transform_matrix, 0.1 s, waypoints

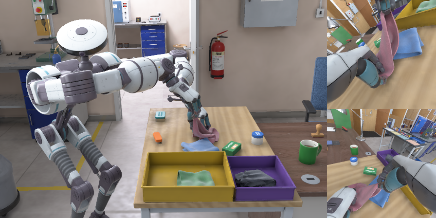R 706 206 180, 6 30 -95, 98 -19 0, 0, tips 20 50 153, 31 64 154, 6 64 154. L 647 319 23, 4 -1 -100, -100 -8 -4, 18, tips 21 -36 153, 30 -73 155, 6 -76 154. Base. Camera 1523 -931 757, -62 69 -37, 75 66 -3
right matrix: 0.177 0.982 0.059 0.706 0.935 -0.186 0.302 0.206 0.308 0.002 -0.951 0.180; gripper: 0.000; thumb: 0.020 0.050 0.153; index: 0.031 0.064 0.154; middle: 0.006 0.064 0.154
left matrix: 0.083 -0.996 0.045 0.647 -0.996 -0.083 -0.012 0.319 0.015 -0.044 -0.999 0.023; gripper: 0.018; thumb: 0.021 -0.036 0.153; index: 0.030 -0.073 0.155; middle: 0.006 -0.076 0.154
base: 0.000 0.000 0.000

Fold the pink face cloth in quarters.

right matrix: 0.170 0.984 0.060 0.707 0.937 -0.180 0.300 0.207 0.306 0.005 -0.952 0.180; thumb: 0.025 0.079 0.141; index: 0.029 0.046 0.146; middle: 0.007 0.054 0.149
left matrix: 0.083 -0.996 0.044 0.651 -0.996 -0.084 -0.012 0.320 0.016 -0.043 -0.999 0.019; gripper: 0.000; thumb: 0.021 -0.044 0.153; index: 0.030 -0.064 0.155; middle: 0.006 -0.070 0.155
base: 0.000 0.001 -0.001
